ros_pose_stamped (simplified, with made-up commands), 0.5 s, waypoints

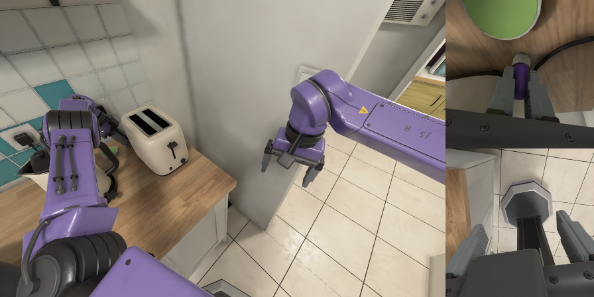R 424 2 1134, 0 0 -100, 0 -100 0, 94. L 440 704 956, 25 -28 -93, 74 67 0, 18. Base. Camera 123 36 1483, 63 31 -71, 44 -90 0
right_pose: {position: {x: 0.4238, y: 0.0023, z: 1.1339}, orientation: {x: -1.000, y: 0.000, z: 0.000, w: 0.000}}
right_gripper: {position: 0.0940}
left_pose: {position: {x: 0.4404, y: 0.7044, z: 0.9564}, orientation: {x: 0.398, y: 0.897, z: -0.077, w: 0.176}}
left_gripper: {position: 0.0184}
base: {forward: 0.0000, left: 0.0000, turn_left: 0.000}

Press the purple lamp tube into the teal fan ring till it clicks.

right_pose: {position: {x: 0.4238, y: 0.0020, z: 1.1340}, orientation: {x: -1.000, y: 0.000, z: 0.000, w: 0.000}}
left_pose: {position: {x: 0.4400, y: 0.7043, z: 1.0051}, orientation: {x: 0.398, y: 0.897, z: -0.076, w: 0.176}}
left_gripper: {position: 0.0000}
